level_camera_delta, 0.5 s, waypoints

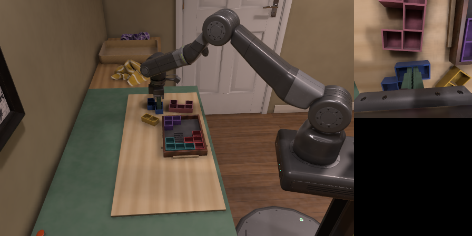R -83 715 1116, 0 100 0, 7 0 -100, 2. Base. Camera 746, 0 57 82, 100 0 0

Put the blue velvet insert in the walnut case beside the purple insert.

R506448496500492500498 B500500500
